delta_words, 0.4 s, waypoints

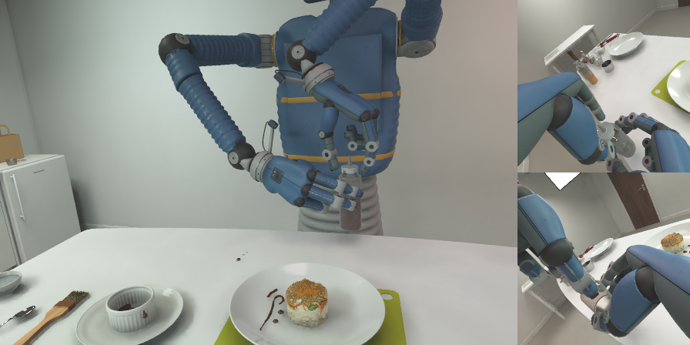R 209 311 916, 90 43 8, 9 0 -100, 50, tips 27 36 198, 42 112 200, 11 113 199, -18 69 90. L 219 231 917, -1 100 -1, -83 0 56, 34, tips 27 -33 198, 27 -117 200, 11 -70 120, -18 -65 107. Camera 447, -2 25 97, 100 7 0

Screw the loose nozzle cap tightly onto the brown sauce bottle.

R up 1 close 15t504530492i498483496m500487496r500500500 L left 1 down 2 away 1 tipaway 1 ccw 53 close 1t500500500i500501500m500500500r500500500
